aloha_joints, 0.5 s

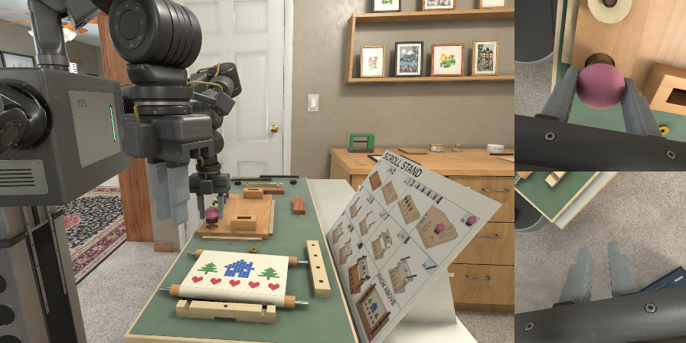R joints 147 54 -134 125 -79 29 -81, 400 -399 264, -1 0 -100, 79 -61 0, 18. L joints 105 2 -112 117 -64 3 105, 398 36 78, 1 0 -100, 99 -14 0, 44. Torso joints 712. Base. Camera 490 -741 399, 5 97 -24, 100 -6 -1
[1.828, 0.032, -1.961, 2.040, -1.125, 0.060, 1.830, 0.40, 2.573, 0.949, -2.333, 2.177, -1.376, 0.499, -1.422, 0.16, 0.712, 0.000, 0.000, 0.000]

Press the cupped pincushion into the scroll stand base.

[1.795, 0.029, -1.980, 2.033, -1.120, 0.026, 1.822, 0.31, 2.572, 0.949, -2.333, 2.177, -1.375, 0.499, -1.422, 0.16, 0.712, 0.000, 0.000, 0.000]
